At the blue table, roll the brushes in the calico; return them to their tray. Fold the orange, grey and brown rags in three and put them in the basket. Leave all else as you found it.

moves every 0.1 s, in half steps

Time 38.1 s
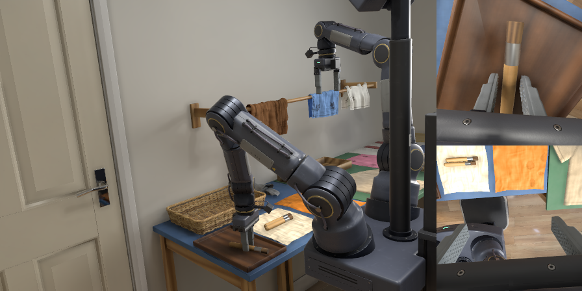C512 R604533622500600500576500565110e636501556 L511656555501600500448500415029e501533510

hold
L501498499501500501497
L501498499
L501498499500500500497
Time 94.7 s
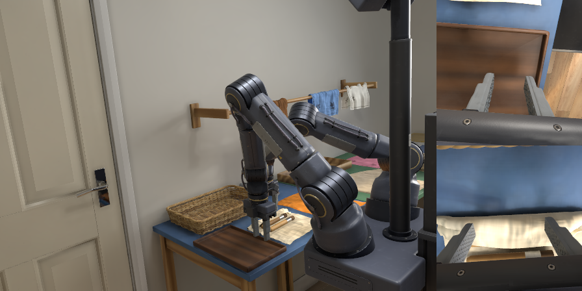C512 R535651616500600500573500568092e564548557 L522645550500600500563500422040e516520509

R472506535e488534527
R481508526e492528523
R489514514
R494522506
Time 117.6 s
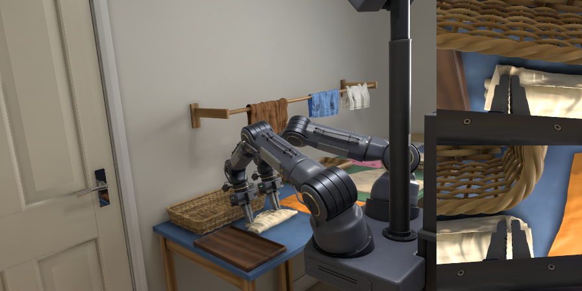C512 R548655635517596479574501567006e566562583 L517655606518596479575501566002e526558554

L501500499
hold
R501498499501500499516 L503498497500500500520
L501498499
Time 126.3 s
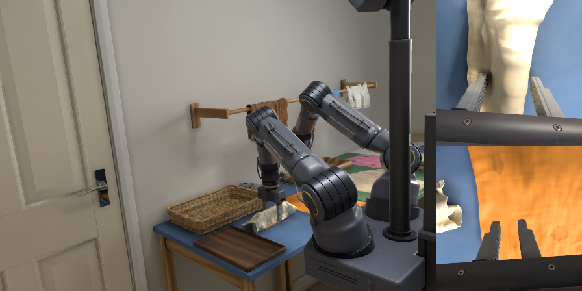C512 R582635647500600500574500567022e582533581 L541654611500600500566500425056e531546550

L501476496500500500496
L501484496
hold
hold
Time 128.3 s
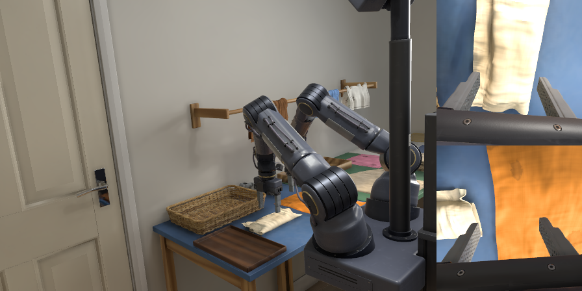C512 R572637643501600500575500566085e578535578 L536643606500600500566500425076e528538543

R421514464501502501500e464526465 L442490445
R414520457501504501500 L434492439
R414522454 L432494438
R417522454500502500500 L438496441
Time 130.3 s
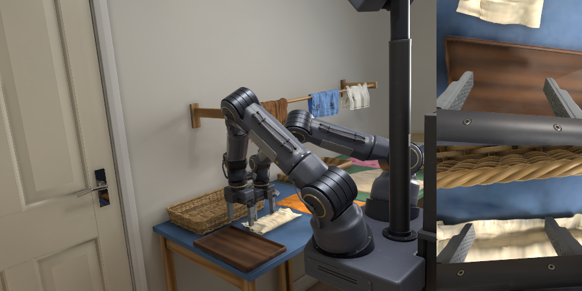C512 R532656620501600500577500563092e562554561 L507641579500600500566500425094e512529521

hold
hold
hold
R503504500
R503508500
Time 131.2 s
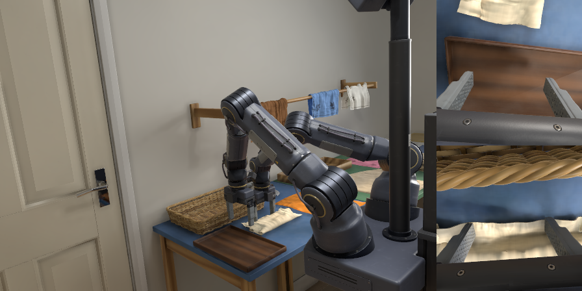C512 R533658621501600500577500563092e561555562 L507641579500600500566500425094e512529521

R497502503
R497500506
R495500509
R493500513
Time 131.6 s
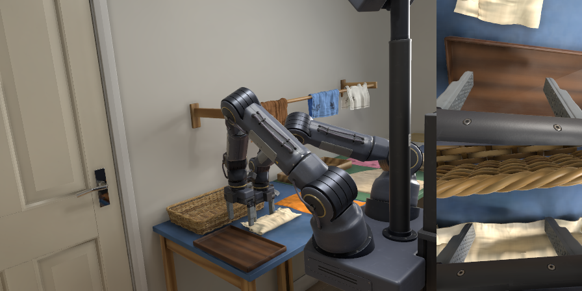C512 R531658622500600500577500563092e561556563 L507641579500600500566500425094e512529521

R492500514
R490500513
R492500511
R492500511
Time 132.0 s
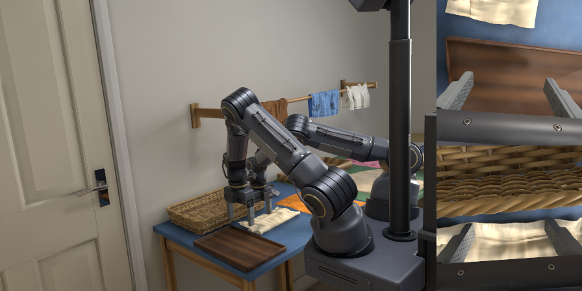C512 R529658624500600500577500563092e561558566 L507641579500600500566500425094e512529521

R495500511
R496500507
R499500504
hold
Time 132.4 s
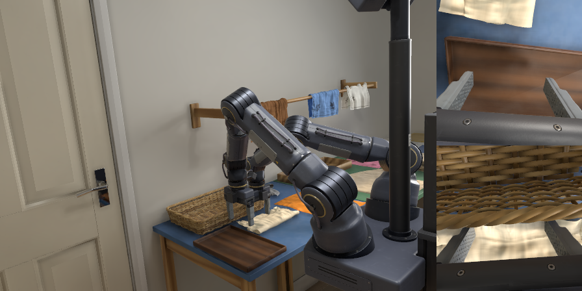C512 R528658626500600500577500563092e561559567 L507641579500600500566500425094e512529521

hold
hold
R501488499
R504478498
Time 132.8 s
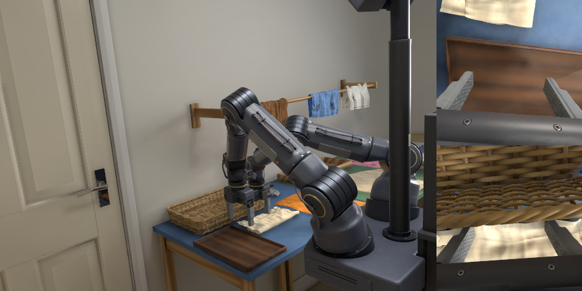C512 R528657626500600500577500563092e561559567 L507641579500600500566500425094e512529521

R504468498e503486491 L503498500500502500500
R504462498e504484490 L506498500
R513458501e507478493 L507498504
R527456506 L510498507
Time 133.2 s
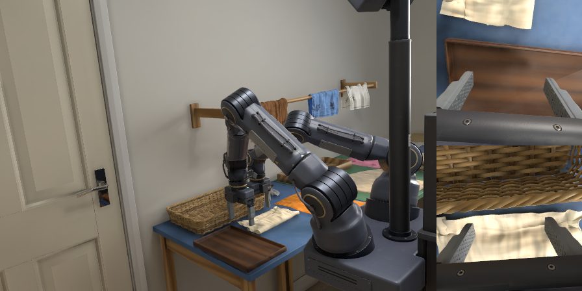C512 R530650627501600500577500563092e562555565 L508641579500600500565500424094e512529521

R553452520 L519498515
R577450532 L526500522
R591458538e529456522 L532500528
R593466539e527462523 L538498533
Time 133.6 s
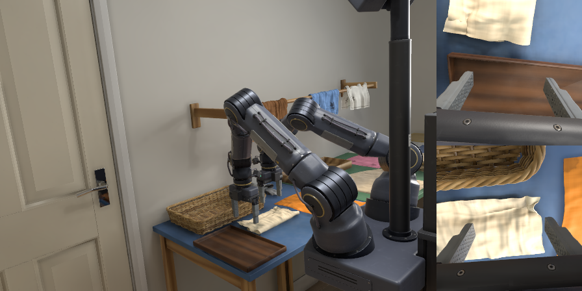C512 R545641633500600500577500563092e567545568 L513641584500600500565500424094e514530525

R593474539e528468529 L549500544
R596480539500502500500e529472533 L562502557
R596484539e530478535 L575504566
R594486538e531480538 L578504569
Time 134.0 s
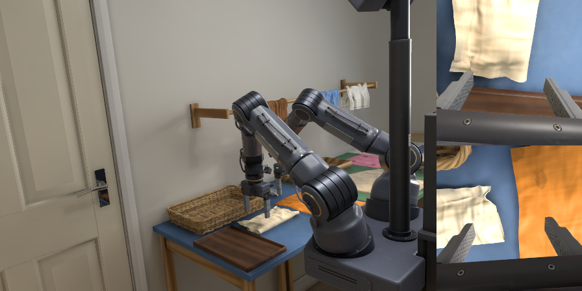C512 R564637642500600500578500563092e574538574 L526642597500600500565500424094e520533534

R587486533e531482538 L575506563
R584486531e530484535 L566510558
R575488522 L553518546
R567488517 L539524535
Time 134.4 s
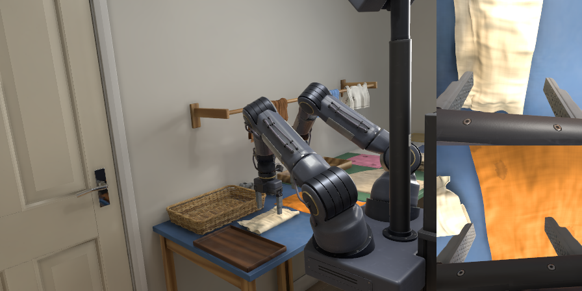C512 R580634648500600500578500563092e580534581 L538645608500600500565500424094e528539544

R553490512 L527530521
R538494506 L514532511
R524496501 L504530504
R516498501 L500528500
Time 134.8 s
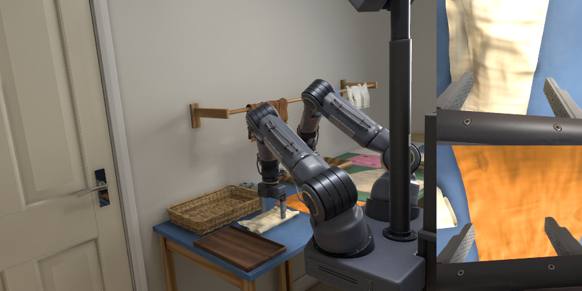C512 R588633649500600500578500563092e584532584 L541652611500600500565500424094e531544549

R510498501 L500524497
R508498500 L500522497
R506498500 L500518497
R504498498 L500514497
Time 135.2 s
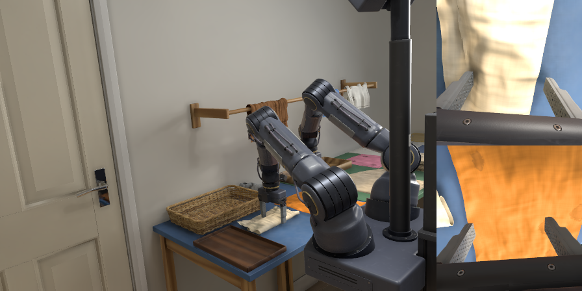C512 R589634650500600500578500563092e585532584 L541656611500600500565500424094e531547551

hold
hold
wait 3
R498500496 L500498497
hold
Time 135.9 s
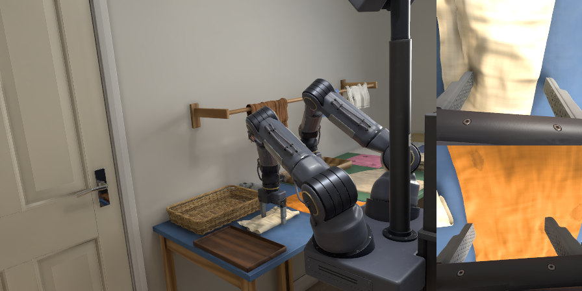C512 R589634650500600500578500563092e585531584 L541657611500600500565500424094e531547551

hold
hold
L500498497500500500492
hold
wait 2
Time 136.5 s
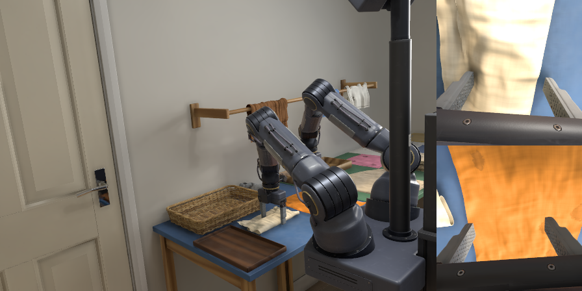C512 R589634650500600500578500563092e585532584 L541657610500600500565500424086e531547551

L500500497500500500492
hold
L500500497500500500492
hold
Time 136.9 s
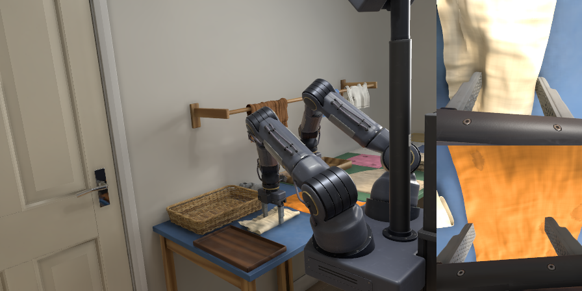C512 R589634650500600500578500563092e585532584 L541657610500600500565500424070e531547551

L501498499500500500492
hold
L501498499500500500492
hold
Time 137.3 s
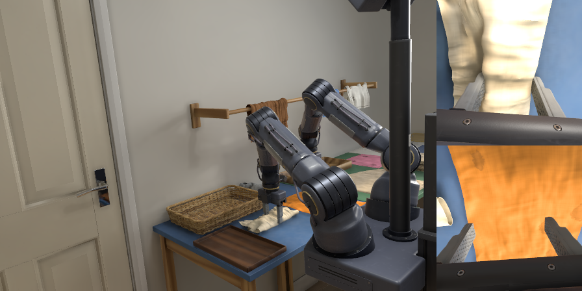C512 R589634650500600500578500563092e585531584 L541657610500600500565500424059e531547551

L499500499
hold
L499500499501500501492
hold
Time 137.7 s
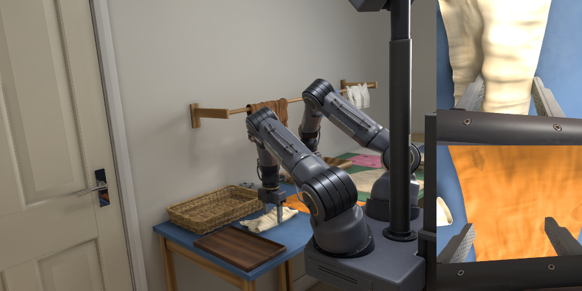C512 R589634650500600500578500563092e585532584 L541656611500600500565500424057e531547551

L500500497
hold
L500500497500500500492
L500502497
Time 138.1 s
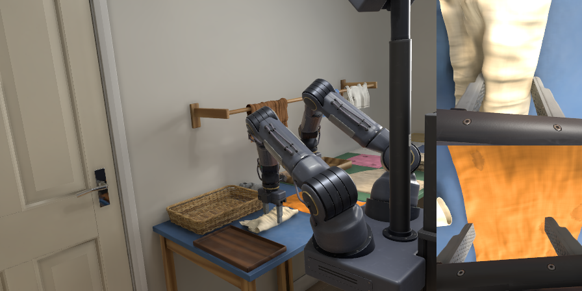C512 R589634650500600500578500563092e585532584 L541656610500600500565500424057e531547551

L500504497
L500504497
L500506497
R499498499 L500508497
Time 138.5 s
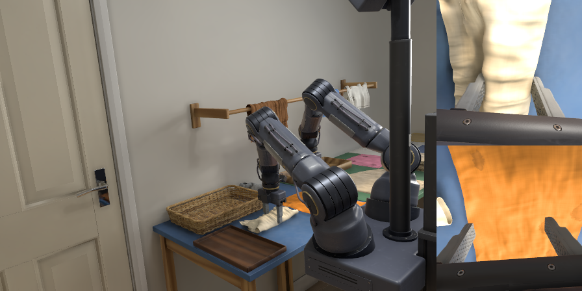C512 R589634650500600500578500563092e585532584 L541657610500600500565500424057e530548551

L500510497
hold
R501498499 L500512497
hold
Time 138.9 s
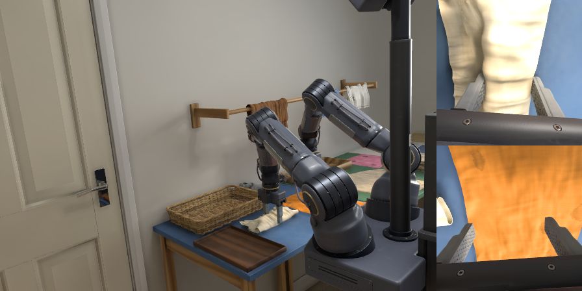C512 R589634650500600500578500563092e585532584 L541657610501600500565499424057e530548551

hold
L500510497501500501523
L500508497
L500506497
hold
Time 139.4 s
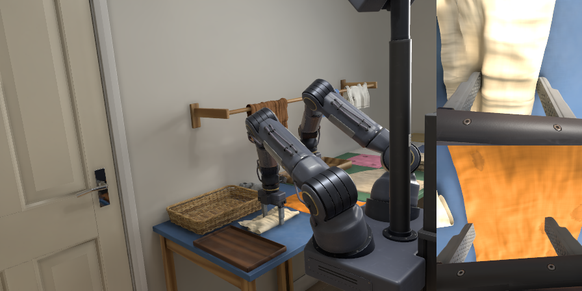C512 R589634650500600500578500563092e585532584 L541658610500600500565499424080e530548551

L500494500
hold
L501494499
L501496499
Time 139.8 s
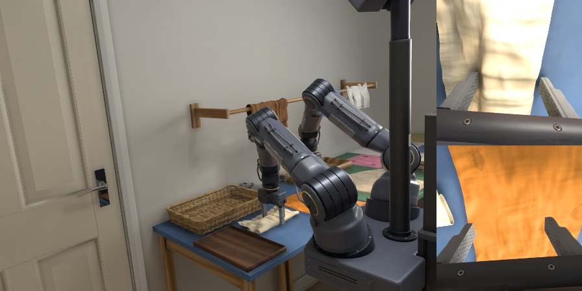C512 R589634650500600500578500563092e585531584 L541657610500600500565500424080e531548551

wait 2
L500498497
hold
L500496497
R497498497 L500486497
R496500496 L500476497
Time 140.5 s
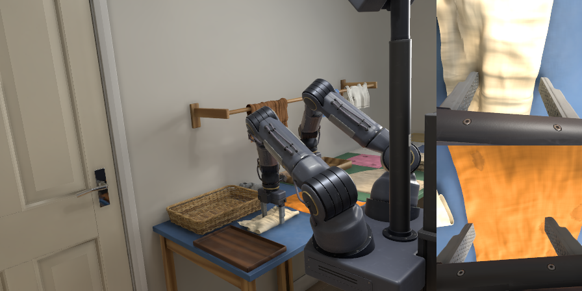C512 R589634650500600500578500563092e585531584 L541656610500600500565500424080e531547551

R493500493 L500468497
R491500492 L500466497
R486502489 L496464496
R478504485e481510488 L490466487
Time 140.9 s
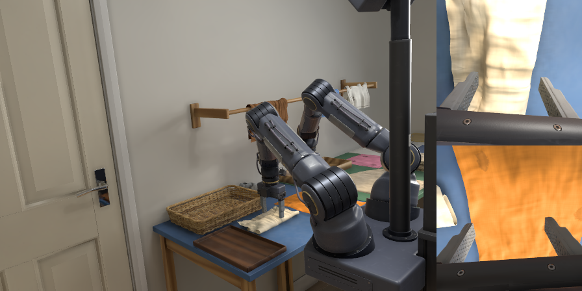C512 R587634649500600500578500563092e584532583 L541649610500600500565500424080e530543548

R456508471500498500500 L471466467
R431514456 L454468447
R414518445500498500500 L439472433
R412518444500498500500e462520453 L438480429
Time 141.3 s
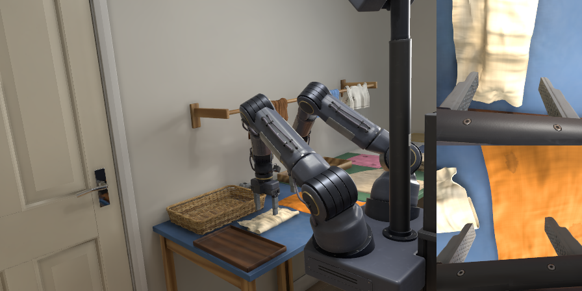C512 R574637641500600500577500563092e578534576 L532643601500600500565500424080e525535539

R412518444e461524451 L442488431
R414520442500498500500e464524451 L448494433
R414520442e469524454 L452496435
R417520442500498500500e471526455 L456498436
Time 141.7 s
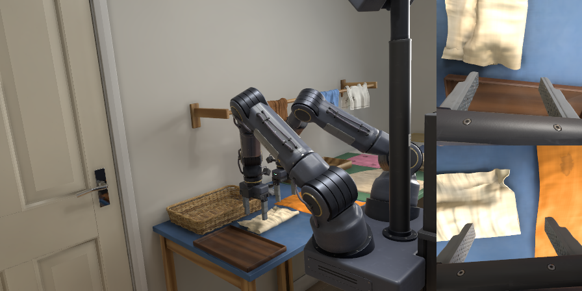C512 R556641629501600500576499564092e571539566 L521641587500600500565500424080e518530529

R422518445e474526461 L462498439
R431518451e477526467 L469498443
R447520463500498503500e483524478 L481498454
R463520473 L494498463
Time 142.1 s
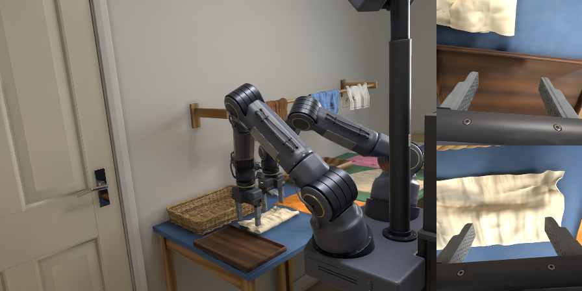C512 R542646619501600500576499565092e566544558 L514641575500600500565500424080e515526520

R477518481 L502498472
R484518488500500500500 L507498476
R487516490 L508498480
R491514492 L508498483
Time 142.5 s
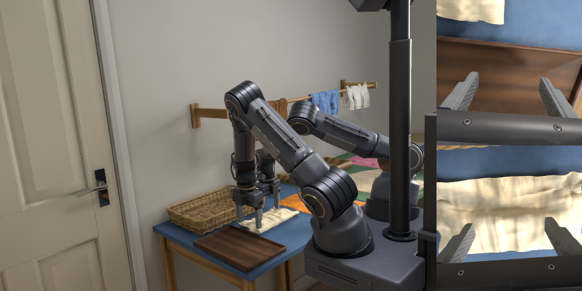C512 R537650616501600500576500566092e564547557 L514641570500600500565500424080e515524517

hold
L504500496
hold
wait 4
R504498501
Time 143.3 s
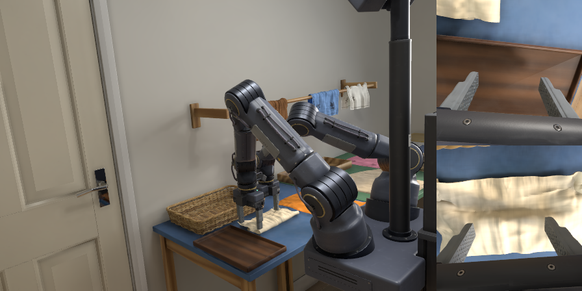C512 R536651615500600500575500566092e564547557 L515641569500600500565500424080e515524517

hold
L503498500
hold
hold
R501504499
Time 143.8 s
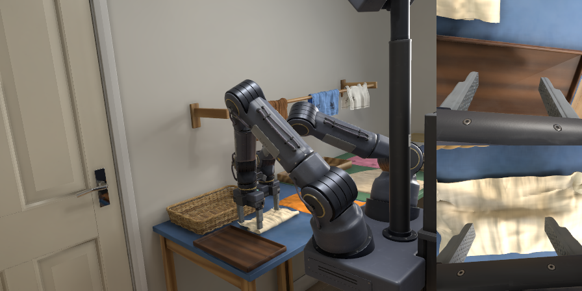C512 R537650616500600500575500566092e564547557 L515641569500600500565500424080e515524517

R503510497
R503512497
R504510498
R506508494
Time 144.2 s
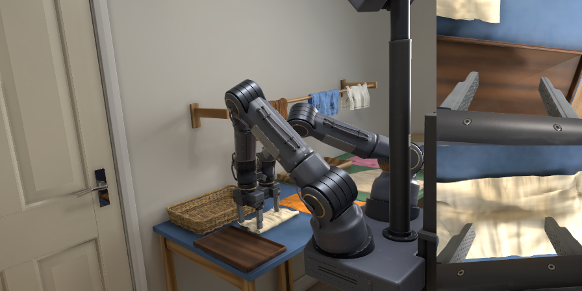C512 R537653615500600500575500566092e564548557 L515641569500600500565500424080e515524517

R508504491
R511500486
R515500484
R517500480
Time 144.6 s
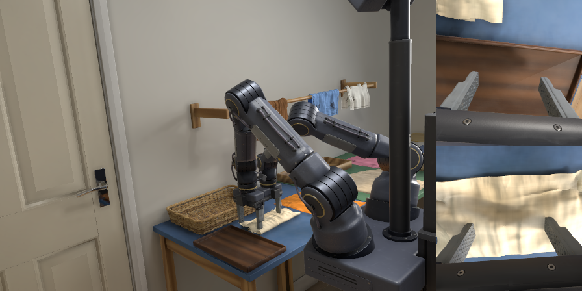C512 R539653613500600500576500566092e564547556 L515641569500600500565500424080e515524517

R519500477
R522500474e502492480
R525500474
R525500474
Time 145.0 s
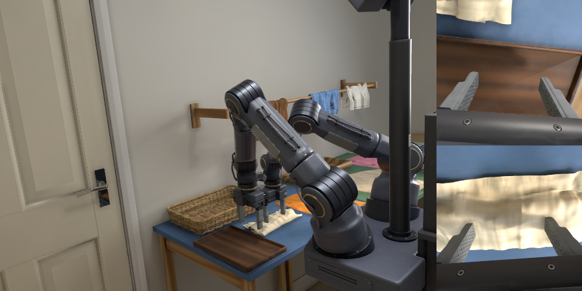C512 R543653608500600500575500566092e565544552 L515641569500600500565500424080e515524517

R523500473
R523500473
R525500474
R525500474
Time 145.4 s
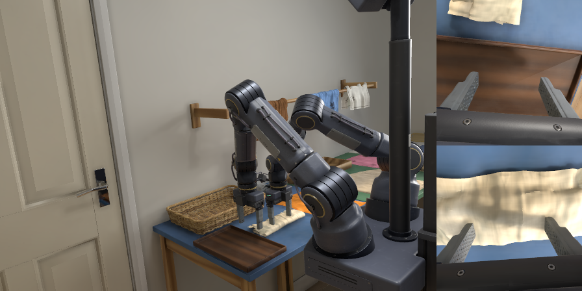C512 R548653603500600500576500566092e567541549 L515641569500600500565500424080e515524517

R522500474
R519500477e502494483
R518500481
R514500486
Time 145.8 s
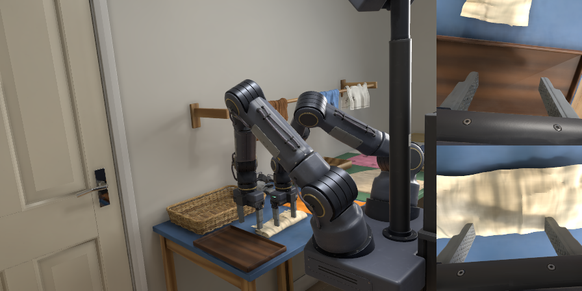C512 R551653598500600500575500566092e568538546 L515641569500600500565500424080e515524517

R511500488
R507500493
hold
hold
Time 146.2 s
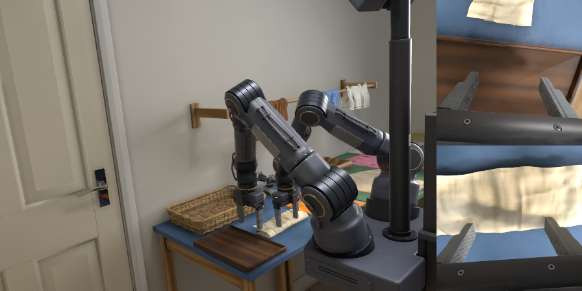C512 R553653597500600500575500566092e569538545 L515641569500600500565500424080e515524517

hold
hold
R503490500
R501482501
R499482504
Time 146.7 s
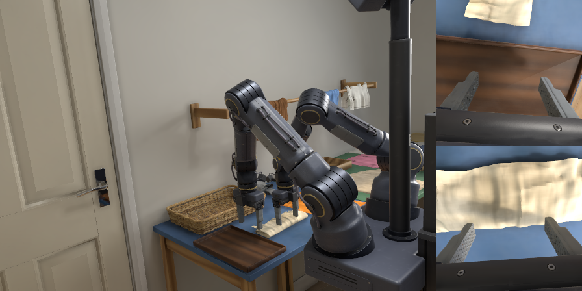C512 R553651597500600500576500566092e570537545 L515641569500600500565500424080e515524517

R493484510
R478488526
R466494542
R470502537 L501500501
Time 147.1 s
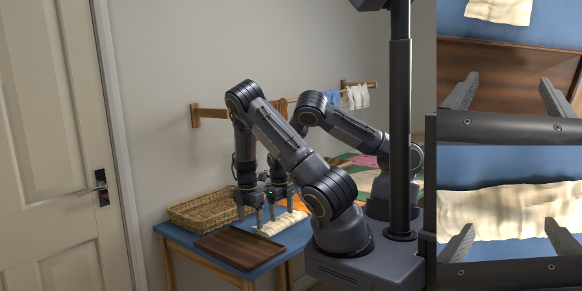C512 R547650603500600500575500566092e569538547 L515641569500600500565500424080e515524517

R481508526e485524516
R492516511
R494520506
R500514500
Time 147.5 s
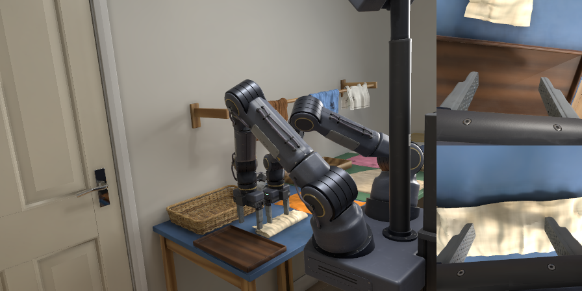C512 R545653605501600500575500566092e566542550 L515641569500600500565500424080e515524517

R506506494
R511500488
R515500484
R519500480
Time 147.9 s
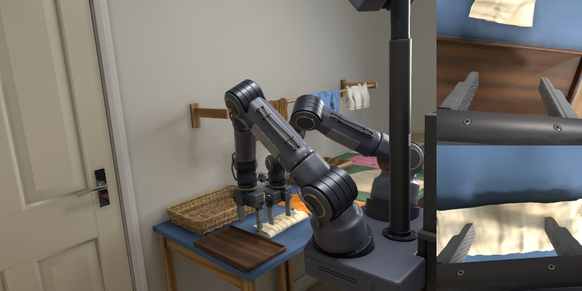C512 R547653603500600500576500566092e567541549 L515641569500600500565500424080e515524517

R519500477
R521500476
R522500474
R523500473
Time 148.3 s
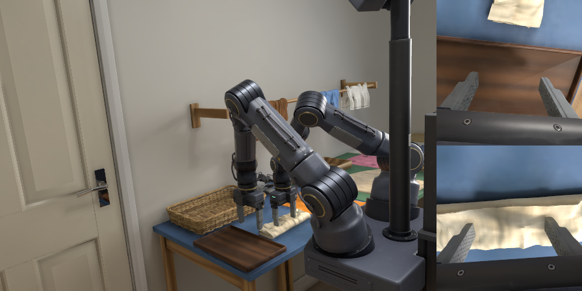C512 R551653598500600500575500566092e568538547 L515641569500600500565500424080e515524517

R525500471e507492481
R525500474
R524500475
R522502477
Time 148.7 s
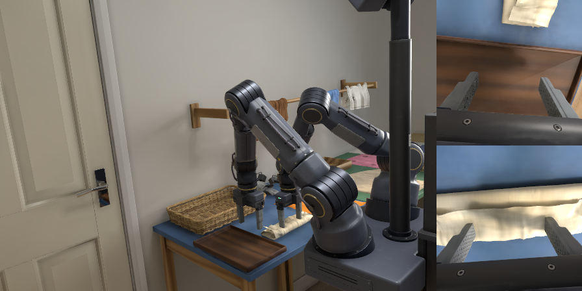C512 R556653593500600500576500566092e570536544 L515641569500600500565500424080e515524517

R519502480
R517500483500500500497
R512500487500500500490
R508500491500500500490
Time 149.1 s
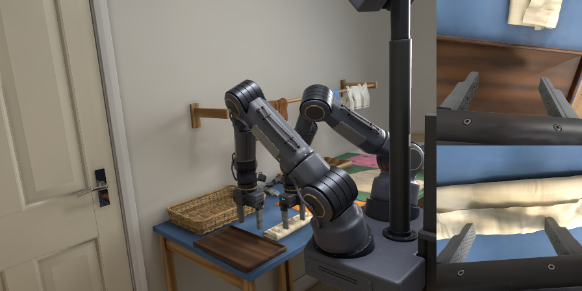C512 R558653590500600500575500566089e572534542 L515641569500600500565500424080e515524517

R504500496500500500490
R501502499500500500509
hold
R501500501
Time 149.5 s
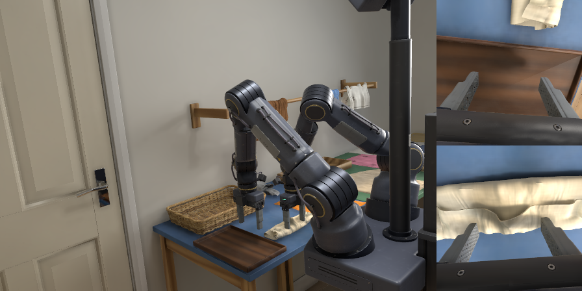C512 R559653590500600500575500566083e572534542 L515641569500600500565500424080e515524517

hold
hold
hold
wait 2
R503492500 L503498500500500500512
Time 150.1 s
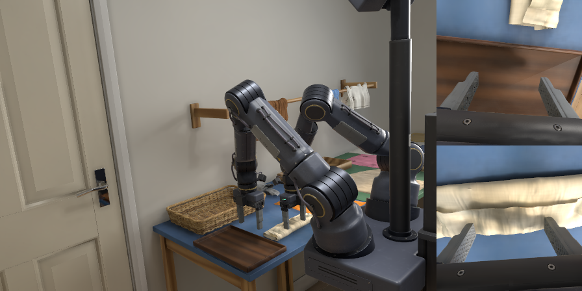C512 R559653590500600500575500566091e572534542 L515641569500600500565500424080e515524517

R503484500
R504478501 L506498500
R504478501 L507498501
R504480504500496500500 L509498503
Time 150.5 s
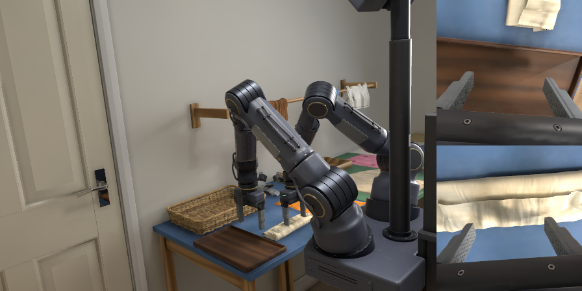C512 R559649590500600500575500566091e574531541 L516641570500600500565500424092e516524517

R507486507500492500500 L509500503
R510488510500488500500e503496506 L510500501
R510490513500482500500 L511500500
R513490515500476500500 L513500501
